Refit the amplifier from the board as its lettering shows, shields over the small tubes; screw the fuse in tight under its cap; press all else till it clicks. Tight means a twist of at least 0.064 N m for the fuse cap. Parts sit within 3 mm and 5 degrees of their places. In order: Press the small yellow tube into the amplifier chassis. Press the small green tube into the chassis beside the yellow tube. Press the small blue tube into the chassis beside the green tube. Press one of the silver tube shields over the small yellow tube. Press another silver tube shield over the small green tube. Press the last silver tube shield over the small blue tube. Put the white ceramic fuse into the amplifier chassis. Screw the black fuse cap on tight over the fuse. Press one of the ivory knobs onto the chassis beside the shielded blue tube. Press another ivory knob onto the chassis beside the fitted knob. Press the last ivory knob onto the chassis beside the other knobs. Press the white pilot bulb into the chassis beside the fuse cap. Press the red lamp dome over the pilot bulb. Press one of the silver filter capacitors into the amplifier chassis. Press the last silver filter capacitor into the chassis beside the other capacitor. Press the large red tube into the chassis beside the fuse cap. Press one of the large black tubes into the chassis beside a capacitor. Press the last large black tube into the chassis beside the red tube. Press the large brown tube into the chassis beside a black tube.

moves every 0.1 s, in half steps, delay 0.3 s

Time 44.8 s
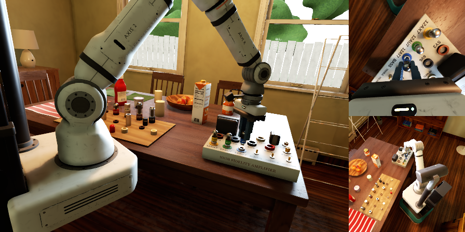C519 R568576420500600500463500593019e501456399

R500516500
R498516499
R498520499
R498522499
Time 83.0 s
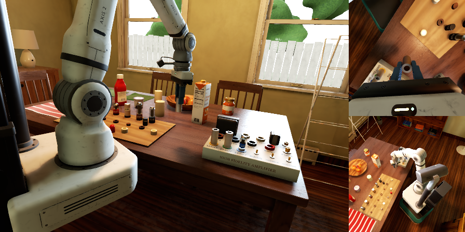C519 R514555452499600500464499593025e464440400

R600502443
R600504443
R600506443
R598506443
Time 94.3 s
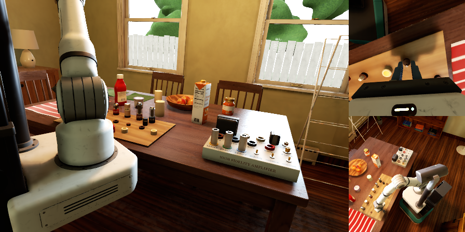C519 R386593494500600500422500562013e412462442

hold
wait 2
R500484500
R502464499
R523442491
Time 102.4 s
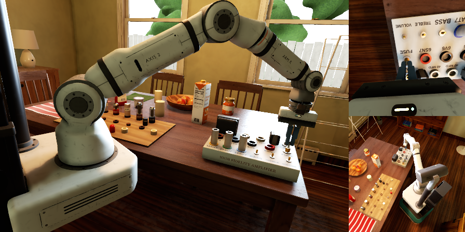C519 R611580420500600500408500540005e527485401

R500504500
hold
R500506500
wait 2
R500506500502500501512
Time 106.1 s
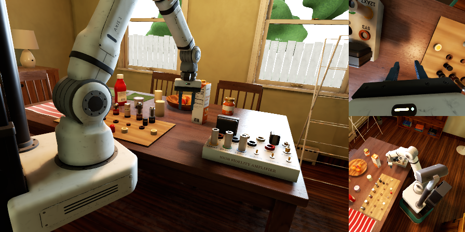C519 R512567473501600500400501502041e469446418

R404516551502490501500
R406522550502492501500
R409532547499494502500
R416542544499494502500
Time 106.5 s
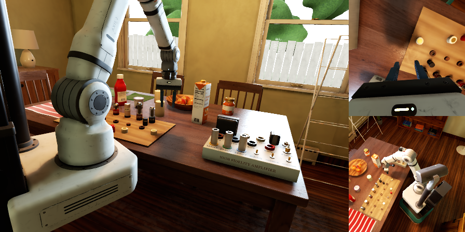C519 R492569484500600500400500494041e462447423

R435552535
R457556524
R480548511
R495536503
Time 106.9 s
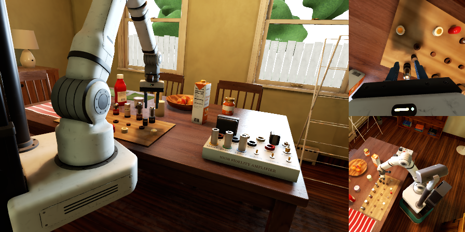C519 R473576494500600500401500489041e456451433

R501518498
R500506500
hold
hold
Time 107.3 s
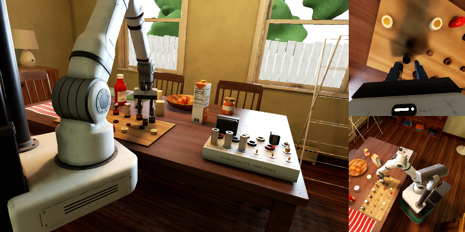C519 R469586496500600500401500489041e456455439

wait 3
R501508496
R502516494
R501526496
R500532500
R500528500
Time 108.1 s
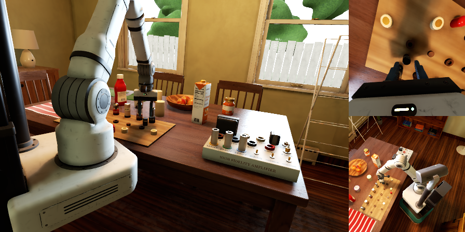C519 R469587496500600500401500489041e456456440

R500518500
hold
R500502500
R500500500500500500460
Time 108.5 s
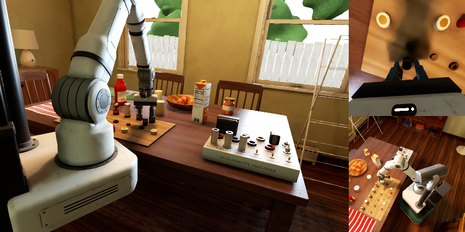C519 R469593496500600500401500489041e457459443

hold
hold
hold
hold
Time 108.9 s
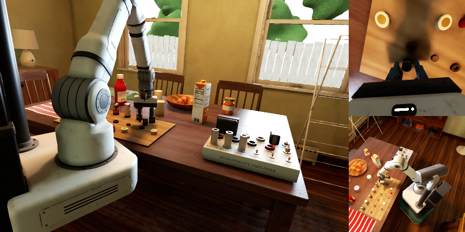C519 R469593495500600500401500489036e457459443

hold
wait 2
R500482500
R502460501
R510434494
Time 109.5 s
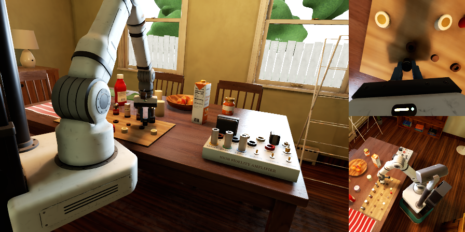C519 R469593495500600500401500489024e457459443

R524416488500498500500
R545414477500494500500
R564424467500492500500
R579442459500490500500
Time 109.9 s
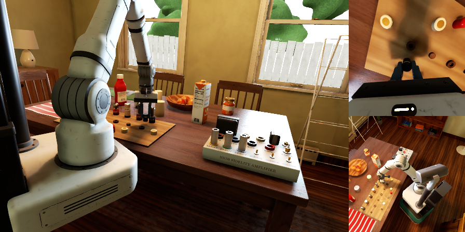C519 R471583495500600500401500489024e457452435

R587454452498488499500
R591464451499488498500
R595472452501486498500
R597480451500484500500
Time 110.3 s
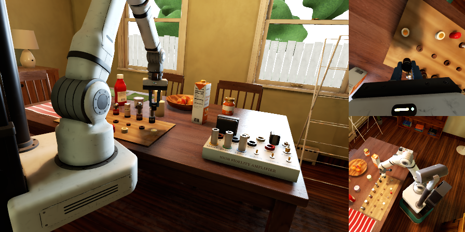C519 R485568487499600501402500483024e461446422

R598484449498484499500
R598490449499482498500
R598492449501482498500
R598494449501482498500
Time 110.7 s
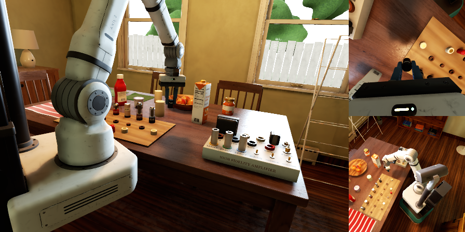C519 R506563477499600501404500472024e467445416

R598496449499482498500
R598500449498480499500
R600502450500480500500
R600500450501480498500
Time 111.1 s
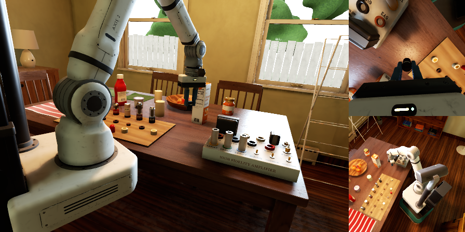C519 R526561465500600501409500459024e475446412

R598500449501480498500
R598500449499482498500
R598502449498482499500
R598502449500482500500
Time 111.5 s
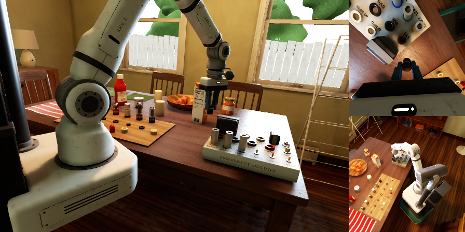C519 R548561454500600501416500446024e486450410

R598504449501482498500
R598504449501484498500
R598504449501484498500
R598506449500484500500
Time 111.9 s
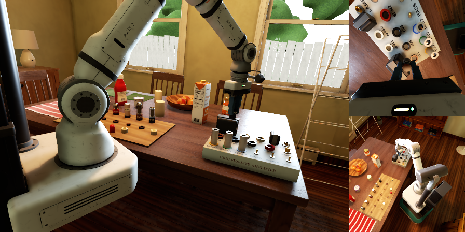C519 R569561443499600500424500435024e498456407

R596508449498486499500
R596512450499488498500
R593516452501488498500
R581524457
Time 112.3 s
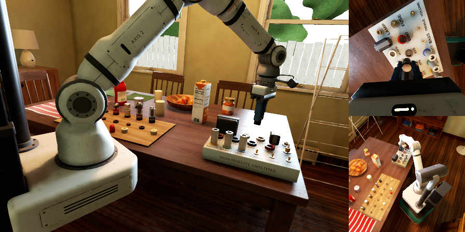C519 R590562432499600500432500427024e512466404

R564530467501496498500
R536532482
R512528493
R500516500
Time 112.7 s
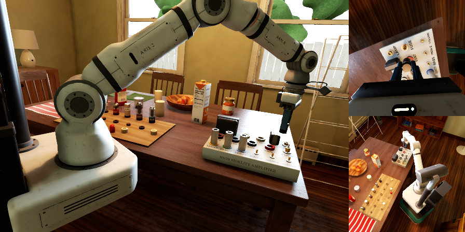C519 R608567422499600500437500422024e524479401

hold
hold
R500500500
R500500500
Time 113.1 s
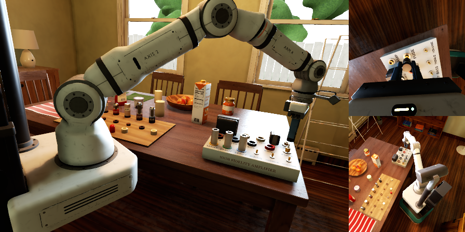C519 R611571420500600500438500422024e525481401

hold
hold
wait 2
R500504500
R500508500
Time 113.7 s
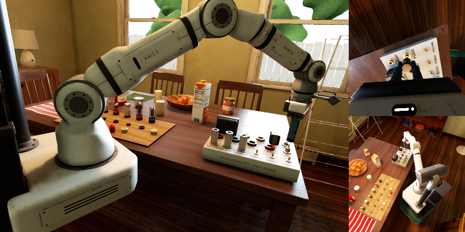C519 R611571421500600500438500422024e525481401

R500510500
R500510500
R500516500
R500524500
R498526499
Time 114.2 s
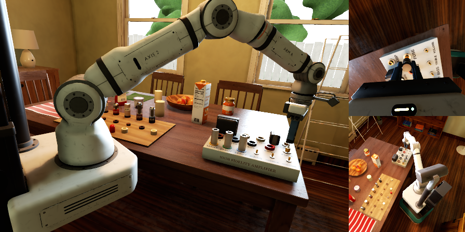C519 R611573421500600500438500422024e526482401

R499522498
R501518498
R500514500
R500510500
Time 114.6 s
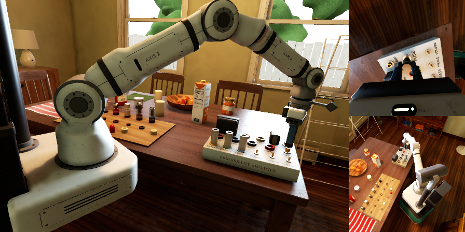C519 R611578421500600500438500422024e527484401

R500508500
hold
hold
R500504500500530500500
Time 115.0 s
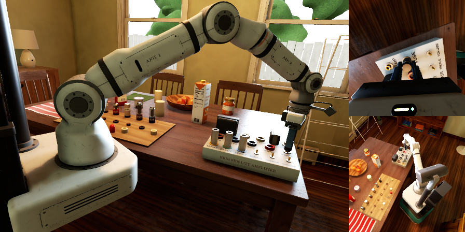C519 R611581420500600500438500422024e528485401

R498504499500562500500
R498504499500586500500
R498504499500598500500
R498504499500604500500
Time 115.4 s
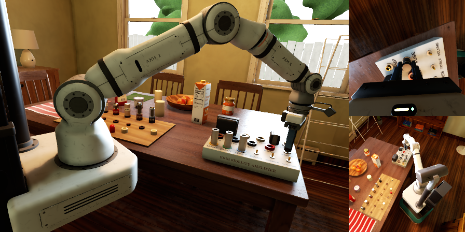C519 R611581420501600500427501432024e528485401

R498504499500604500500
R498504499500604500500
R498504499500606500500
R498504499500606500500
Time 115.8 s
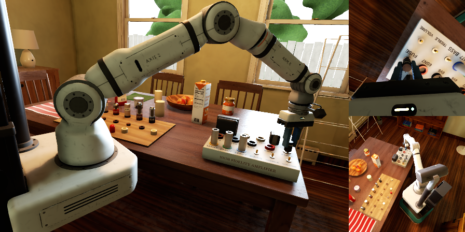C519 R611581420501600500400501496024e527485401

R498504499500604500500
R498504499502604501500
R498504499502606501500
R498504499500606500500
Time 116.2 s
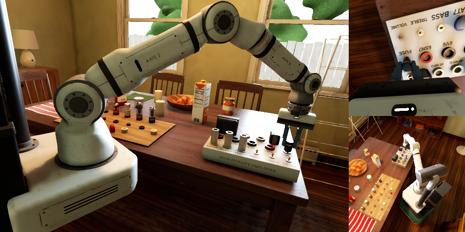C519 R611581420501600500425501566024e527485401

R498504499499606502500
R498504499501606502500
R498504499500604500500
R498504499500604500500
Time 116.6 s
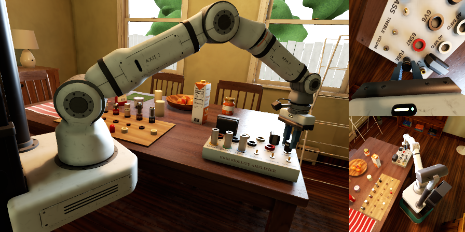C519 R611581421501600500492501600024e527485401

R498504499502606501500
R498504499502606501500
R498504499500606500500
R498504499500604500500
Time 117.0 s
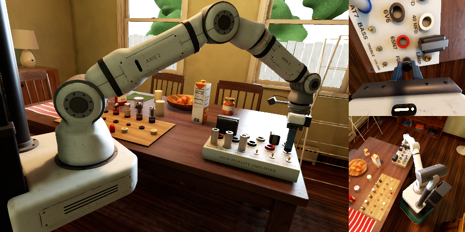C519 R611581421501600499564500577024e527485401

R500504500502604501500
R500504500502606501500
R500504500500606500500
R500504500500606500500
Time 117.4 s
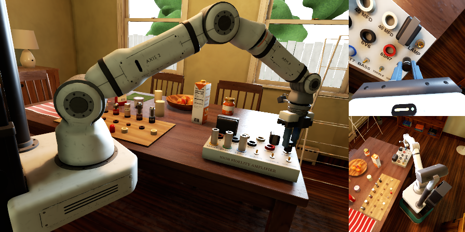C519 R611581421501600499599499511024e528485402

R500504500502602501500
R500502500502592501500
R500502500500576500510
R500502500500546500500
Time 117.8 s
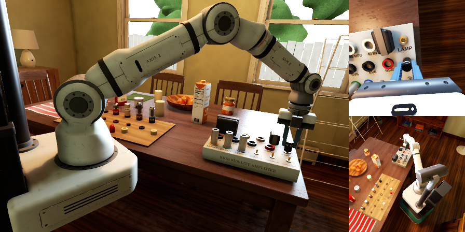C519 R611581421501600500579499439024e528485401

hold
R498500499
R498500499500496500500
R500498500500470500500
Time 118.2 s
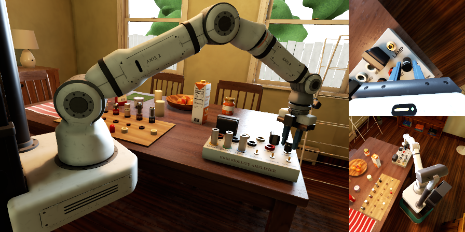C519 R611582421501600500544500410034e528485401

R500498500500440500500
R498498499500416500500
R498498499500402500500
R500498500500398500500
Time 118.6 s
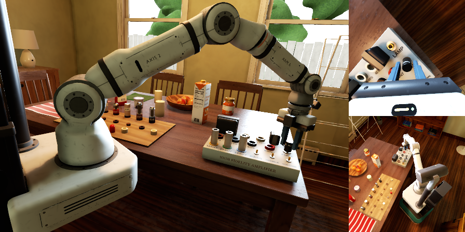C519 R611582421500600500557500418034e528485401

R501500498500396500500
R501500498500396500500
R500500500500396500500
R500500500500396500500
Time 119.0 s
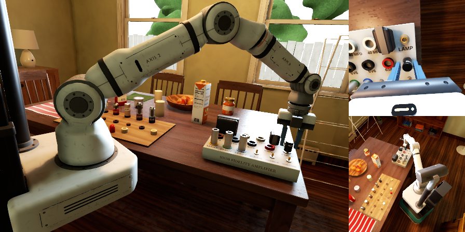C519 R611581421500600500597499475034e528485401

R500500500500394500500
R500500500500396500500
R500498500500396500500
R500498500500396500500
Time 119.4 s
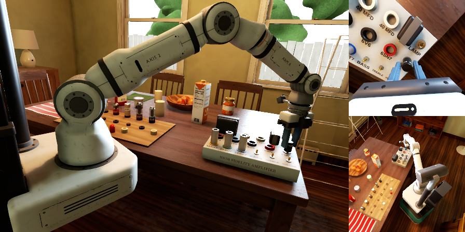C519 R611582421501600500587500550034e528485401

R500500500500396500500
R500500500500396500500
R500500500500394500500
R500500500500394500500
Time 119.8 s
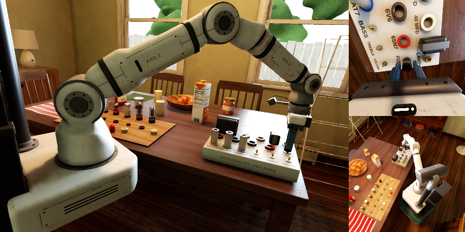C519 R611581421501600500527500596034e528485401

R498500499500396500500
R498500499500396500500
R500498500500396500500
R500498500501396498500
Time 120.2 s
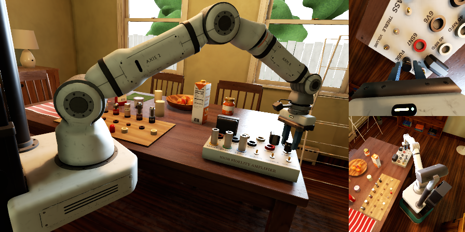C519 R611582421501600500451500587034e528485401

R500500500501396498500
R500500500500396500500
R500500500498398499500
R500500500500408500500
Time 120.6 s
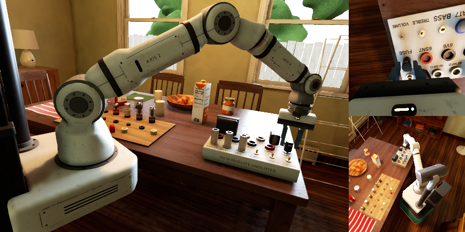C519 R611582421501600500404501529034e527485401

R498498499500424500500
R501500498500456500500
R500500500
hold
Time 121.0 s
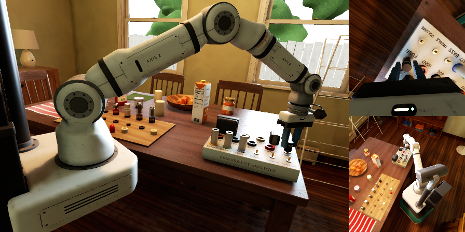C519 R611582421500600500409500460034e528485401

R500498500500500500466
hold
hold
hold
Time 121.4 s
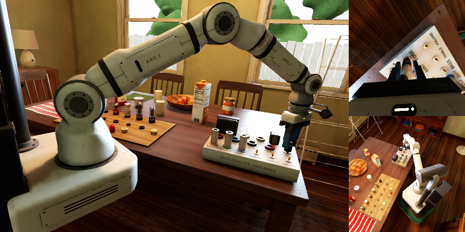C519 R611582421500600500414500448034e528485401

hold
hold
hold
hold
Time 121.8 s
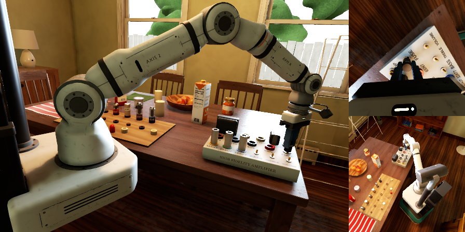C519 R611581421500600500414500448024e528485401

R500500500500530500500
R500500500500562500500
R500500500500586500500
R498500499500598500500
R498500499500602500500
R498500499500604500500
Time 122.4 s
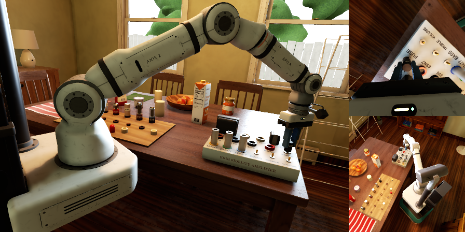C519 R611581421500600500401500485024e528485401

R498500499500604500500
R498500499500604500500
R498502499500604500500
R498502499500606500500
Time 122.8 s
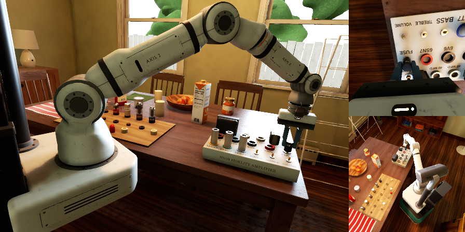C519 R611581421501600500418501557024e528485401

R498502499500606500500
R498502499500604500500
R498502499500604500500
R498502499499604502500
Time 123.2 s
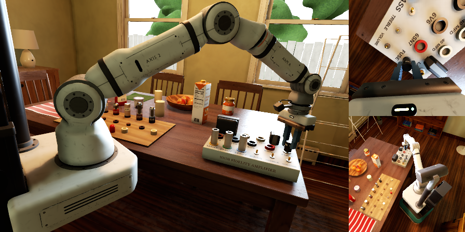C519 R611582421501600500482500598024e528485401

R498502499499604502500
R498502499500604500500
R498502499500604500500
R498502499500604500500
